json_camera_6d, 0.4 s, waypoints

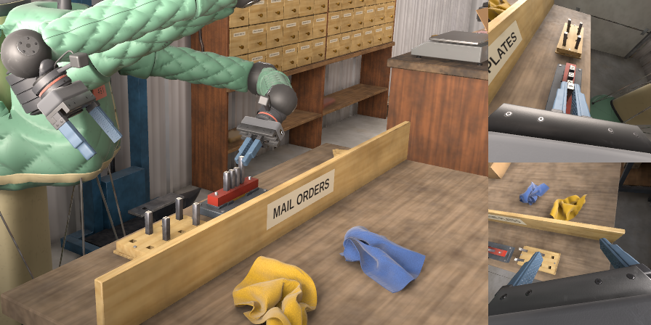R -259 -36 1240, 63 77 9, -21 28 -94, 110. L -3 -8 1704, -48 75 -45, -82 -20 54, 11. Base. Camera 653, 2 -95 -32
{"right": {"position": [-0.259, -0.036, 1.240], "rotation": [0.743, -0.576, -0.340, -0.211, 0.280, -0.936], "gripper": 0.110}, "left": {"position": [-0.003, -0.008, 1.704], "rotation": [-0.320, -0.630, -0.707, -0.816, -0.197, 0.544], "gripper": 0.011}, "base": [0.000, 0.000, 0.000]}

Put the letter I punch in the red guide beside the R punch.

{"right": {"position": [-0.259, -0.036, 1.240], "rotation": [0.743, -0.576, -0.340, -0.211, 0.280, -0.936], "gripper": 0.110}, "left": {"position": [-0.004, 0.013, 1.712], "rotation": [-0.321, -0.631, -0.707, -0.816, -0.195, 0.544], "gripper": 0.000}, "base": [0.000, 0.000, 0.000]}
